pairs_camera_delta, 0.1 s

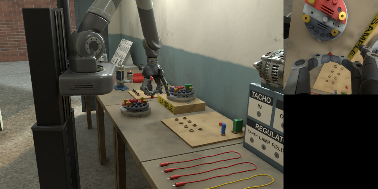R 58 2 1469, 1 96 29, 76 -20 62, 0, tips 0 -12 157, 30 95 176, 0 7 160, -30 95 176. Base. Camera 1353, -1 -96 -29

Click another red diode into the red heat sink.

position x=-27 y=-12 z=+42 rotation rx=-0.1 ry=+0.9 rz=+0.5 thumb thumb_x=+0 thumb_y=+5 thumb_z=-3 index index_x=+0 index_y=+0 index_z=+0 middle middle_x=+0 middle_y=-8 middle_z=-4 ring ring_x=+0 ring_y=+0 ring_z=+0 | base forward=+0 left=+0 turn_left=+0.0
